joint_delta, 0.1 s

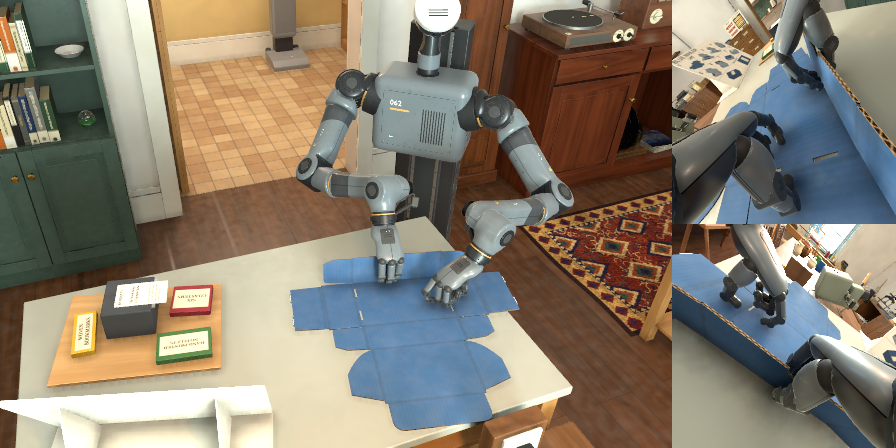R joints 48 17 -47 97 30 -83 35, 582 69 820, -6 -3 -100, 87 48 -6, 2, tips 17 36 123, 24 55 125, 6 54 125, -13 55 121. L joints 27 48 -21 104 61 -71 -9, 609 218 802, 1 0 -100, -74 68 -1, 27, tips 17 -17 108, 27 -76 109, 6 -44 75, -13 -40 67. Torso joints 530. Base. Camera 1755 355 1829, -76 -28 -58, -36 93 1

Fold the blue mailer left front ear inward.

R500499497493503500498498t504533484i499483491m500489495r500495498 L499497493491495502497503t501501501i500497502m500500500r500500500 B500500500
